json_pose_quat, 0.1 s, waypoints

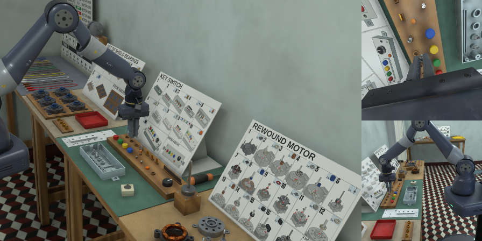R 531 -206 81, 0 -1 -100, -96 26 -1, 9. Base. Camera -453 -1259 747, 71 59 -38, 66 -75 8
{"arm": {"position": [0.531, -0.206, 0.081], "rotation": [0.000, -0.607, 0.795, -0.004], "gripper": 0.009}, "base": [0.000, 0.000, 0.000]}

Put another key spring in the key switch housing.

{"arm": {"position": [0.467, -0.197, 0.083], "rotation": [0.001, -0.603, 0.797, 0.000], "gripper": 0.007}, "base": [0.000, -0.001, 0.000]}
